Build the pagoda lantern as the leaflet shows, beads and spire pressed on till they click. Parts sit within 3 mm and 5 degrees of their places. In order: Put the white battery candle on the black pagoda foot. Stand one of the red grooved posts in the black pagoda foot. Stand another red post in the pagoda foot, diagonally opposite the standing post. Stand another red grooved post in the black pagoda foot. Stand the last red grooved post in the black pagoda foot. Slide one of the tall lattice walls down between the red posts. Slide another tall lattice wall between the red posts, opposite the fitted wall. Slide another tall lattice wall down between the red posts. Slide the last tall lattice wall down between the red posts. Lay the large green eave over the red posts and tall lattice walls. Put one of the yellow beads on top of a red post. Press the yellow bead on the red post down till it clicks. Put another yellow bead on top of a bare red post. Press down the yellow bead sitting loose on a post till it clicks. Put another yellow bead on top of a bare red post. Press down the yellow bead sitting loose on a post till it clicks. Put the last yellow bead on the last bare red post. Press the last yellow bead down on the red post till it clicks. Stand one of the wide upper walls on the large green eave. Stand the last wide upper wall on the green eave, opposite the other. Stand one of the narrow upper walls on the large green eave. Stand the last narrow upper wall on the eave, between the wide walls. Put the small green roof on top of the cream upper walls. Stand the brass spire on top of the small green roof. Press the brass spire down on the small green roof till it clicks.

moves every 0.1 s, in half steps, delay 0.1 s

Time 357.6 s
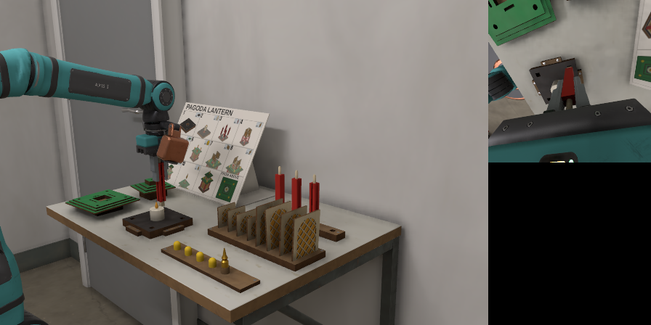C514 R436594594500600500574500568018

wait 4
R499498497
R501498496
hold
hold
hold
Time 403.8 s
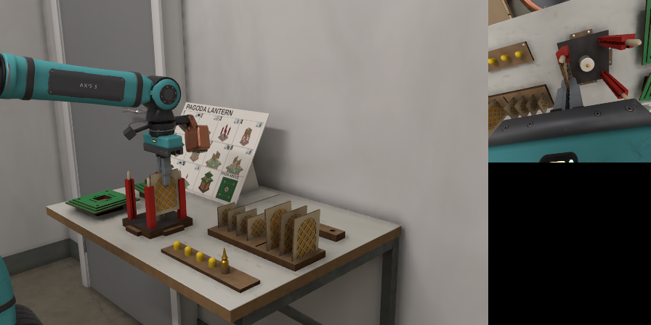C514 R444592568500600500432500574003

R498532499
R498514499
hold
hold
R498500499500500500512
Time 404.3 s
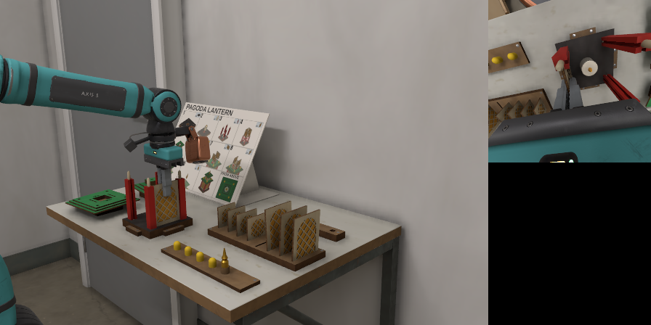C514 R444596568500600500432500574003

hold
hold
hold
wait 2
R499484497
R499466497
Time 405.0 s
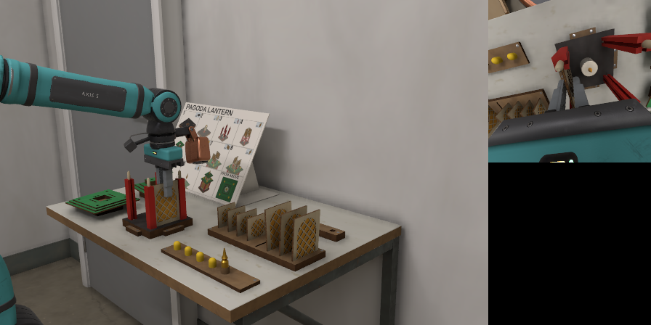C514 R444596568500600500432500574015

R501434498
R503410497
R518400489
R537410478
R569438462
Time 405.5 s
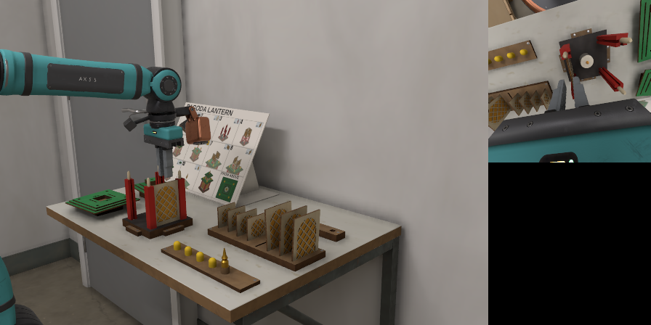C514 R446579566500600500432500574015

R598464446500500500503
R620486434
R628498428
R631502427
R634504426
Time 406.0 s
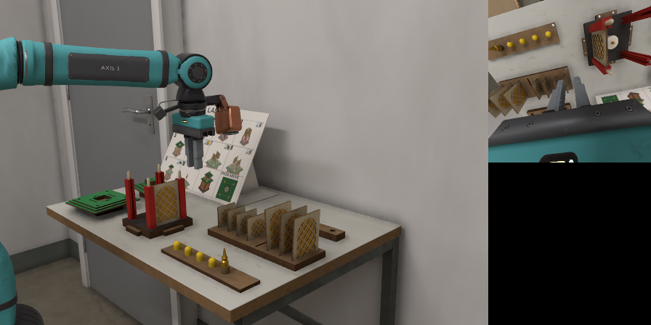C514 R470575553499600501432499574018

R634504426
R635504426499500497503
R634504426
R631504427
R622514430498500499500
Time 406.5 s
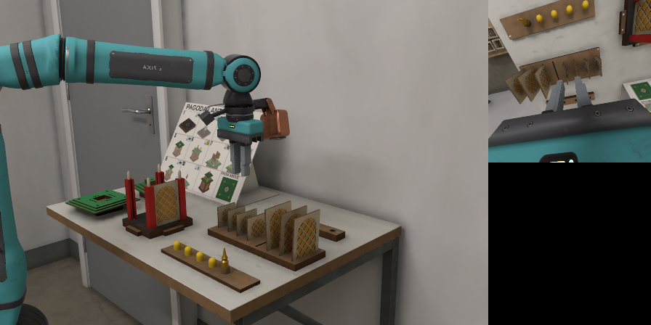C514 R496576540500600501432499574021

R608528440
R579552456
R549566472
R521560486
R506542496
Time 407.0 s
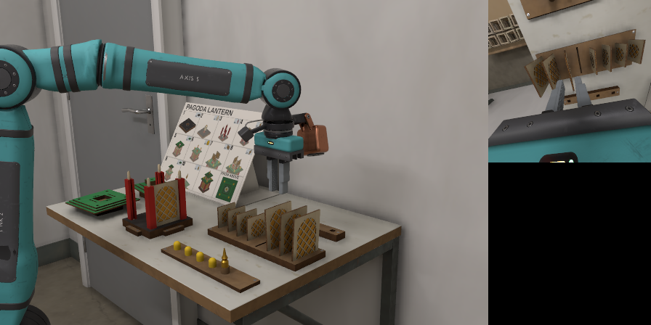C514 R515585529499600500432499574021

R500518500
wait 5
R497498501
hold
hold
R497508501
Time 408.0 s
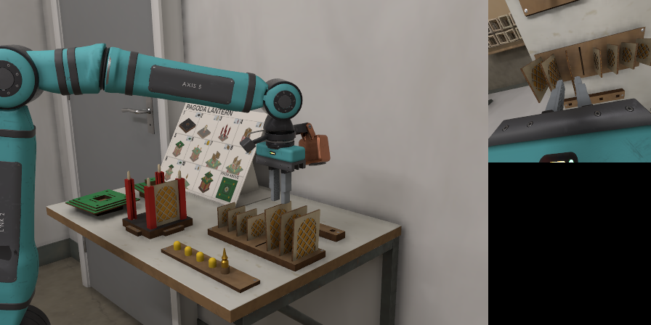C514 R515589529500600500432500574021

R497518501
R496538501
R496550501
R496550499
R498538499
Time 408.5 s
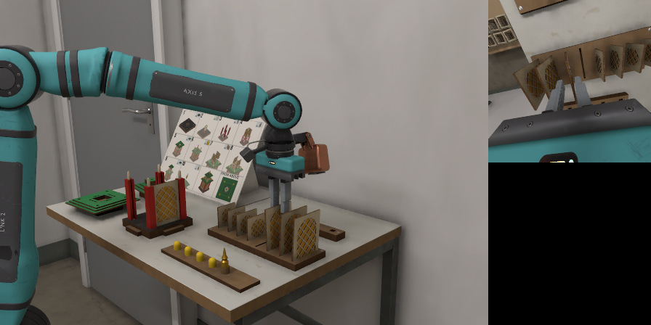C514 R515596529500600500432500574021

R498520499
R497508501
hold
hold
R498498499500500500479
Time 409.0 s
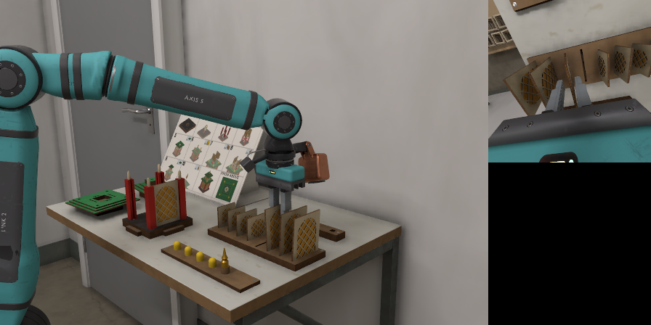C514 R515600529500600500432500574021

hold
hold
R497496501
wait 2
R497484501
R497468501
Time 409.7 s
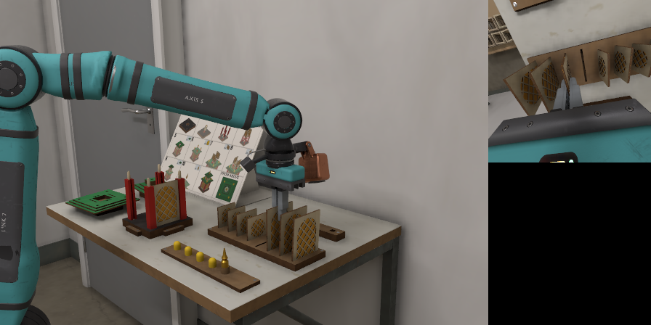C514 R515600529500600500432500574003

R495442503
R487422506
R466410520
R442408536
R413420554
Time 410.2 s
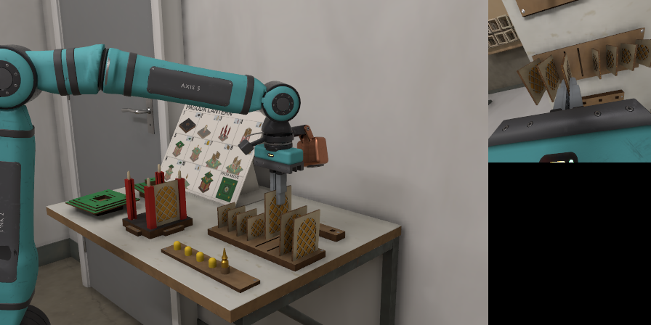C514 R514588530500600500432500574003

R394434567
R382446573
R378450576
R378452576
R378452578
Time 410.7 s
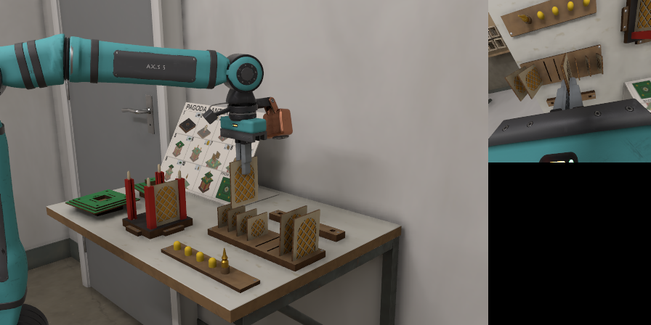C514 R490573545500600500432500574003

R378452578
R376454577
R377452576
R378452576
R378452576
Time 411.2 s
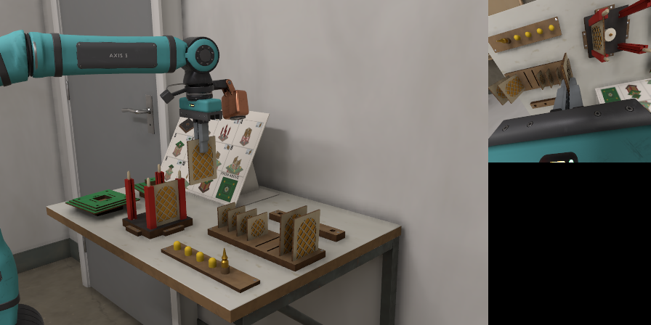C514 R467564560500600500432501574003

R378452578
R378452578
R379454574
R392470568
R407492558
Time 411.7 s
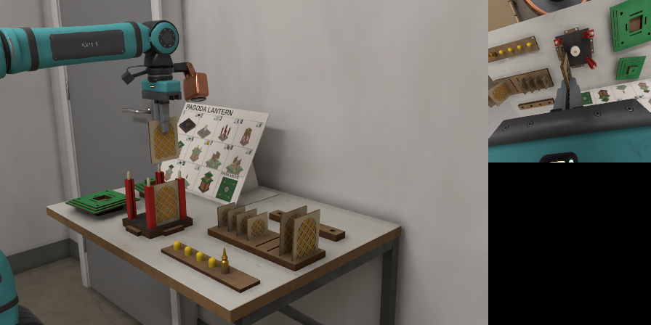C514 R439554578501600500432501574003

R434524542
R456548526
R477552512
R490538505
R496520501
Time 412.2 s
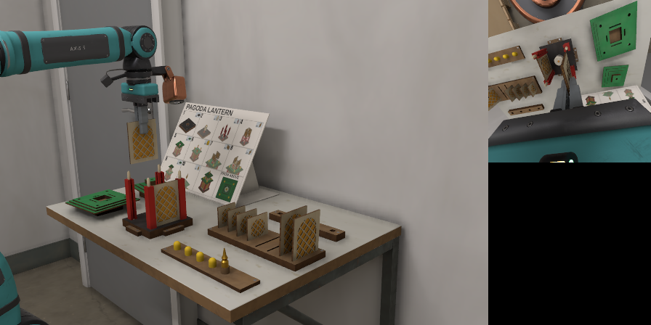C514 R427560585500600500432500574003

hold
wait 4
R501498498
hold
hold
R499498497
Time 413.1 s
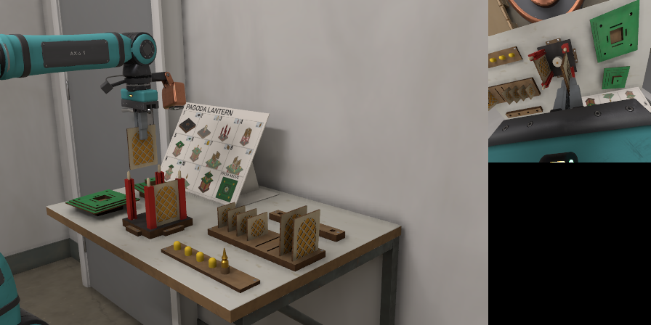C514 R428562585500600500432500574003

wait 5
R499508497
R499520497
R499530497
R498532499
R498528499
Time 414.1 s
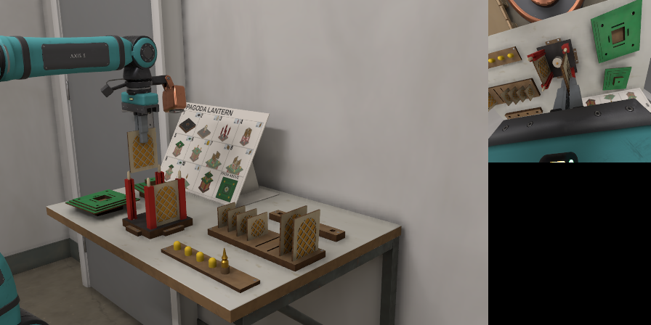C514 R428565585500600500432500574003

R498520499
hold
R499504497
hold
hold
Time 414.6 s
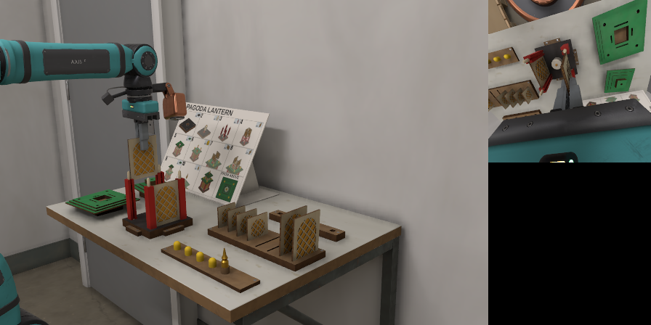C514 R428569585500600500432500574003

R498498499
hold
R498504499
R498514499
R499536497
R499560497
R499578497
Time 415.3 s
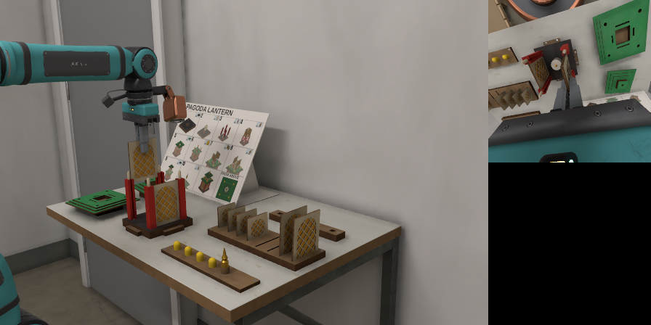C514 R427572585500600500432500574003

R498590499
R498590499
R498582499
R499564497
R499542497
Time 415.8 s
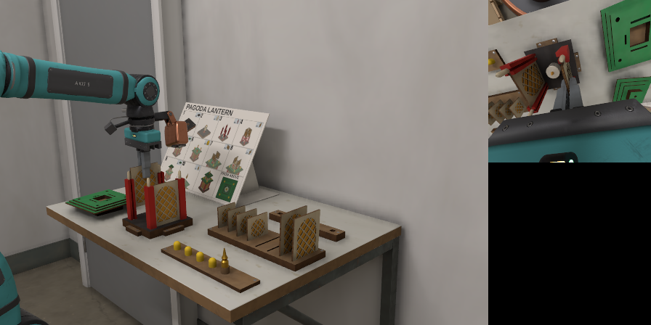C514 R428592585500600500432500574003

R499522497
hold
hold
hold
R498498499500500500512
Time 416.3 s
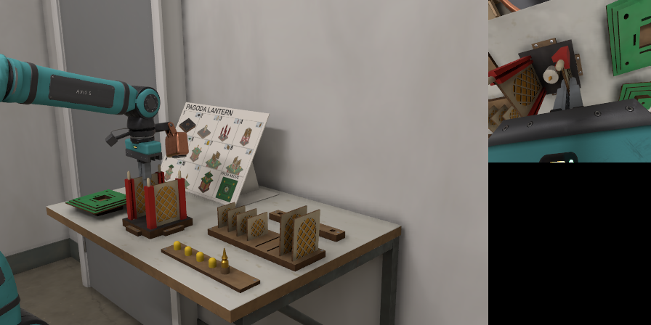C514 R428596585500600500432500574003

hold
hold
hold
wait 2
R499484497
R499466497
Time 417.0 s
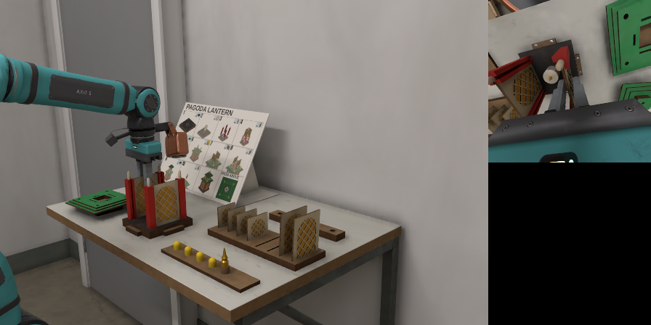C514 R427596585500600500432500574015

R501432498
R504404495
R519398485
R542410469
R573440450
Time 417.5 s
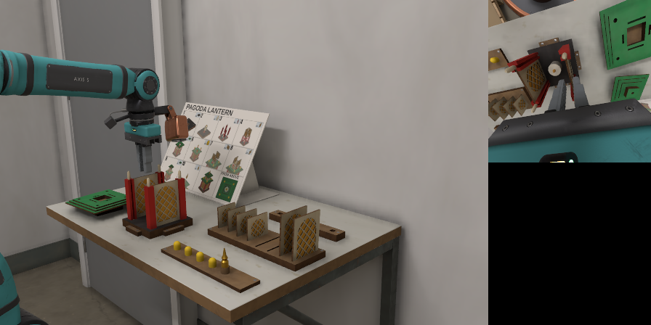C514 R429580584500600500432500574015

R600468432
R619490419
R627498413499500497503
R630502410
R631502408
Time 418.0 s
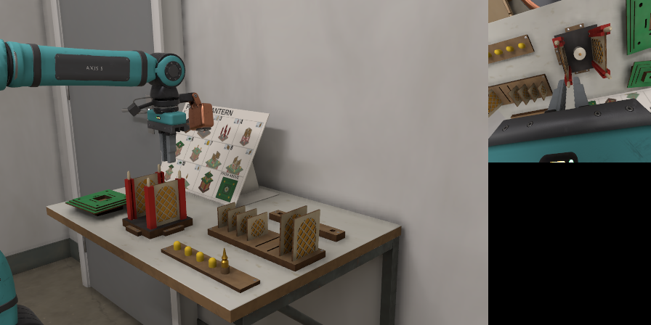C514 R452575569499600501432499574018

R631502408
R630502410
R630502410
R630504410
R630502410
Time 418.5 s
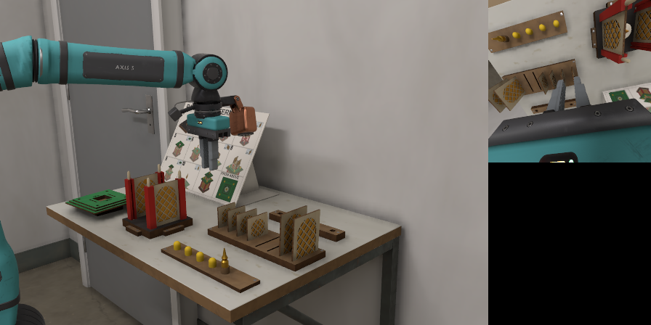C514 R480575550500600501432499574018

R632502410498500499503
R632502410
R630504412
R621512418
R606526425
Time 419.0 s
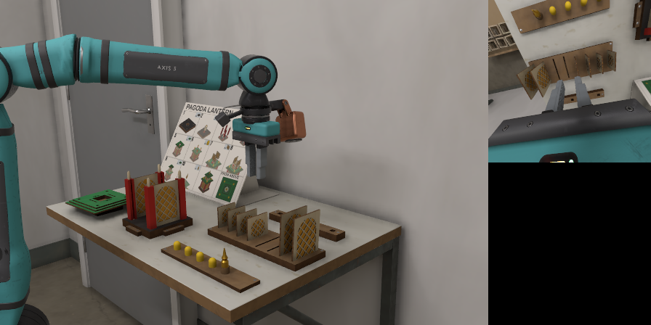C514 R505576533499600500432499574021

R579550444
R552566462
R525562483
R508544494
R500520500
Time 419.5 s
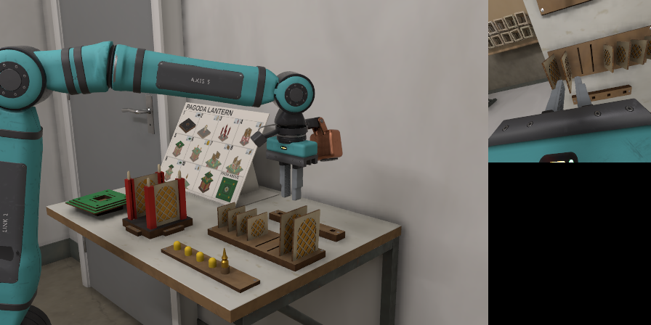C514 R522587522499600500432500574021

hold
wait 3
R497498501
hold
R497498503
hold
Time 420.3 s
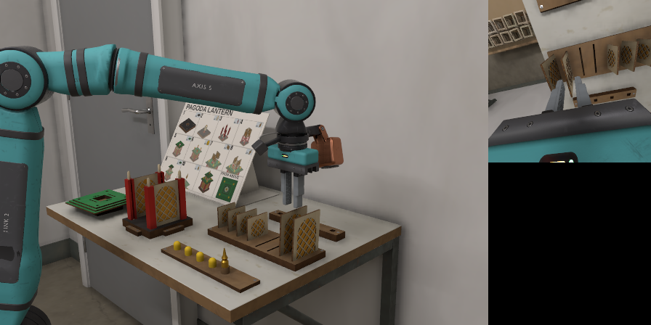C514 R522589522500600500432500574021

hold
hold
R497508501
R497520501
R497538501
R497550501
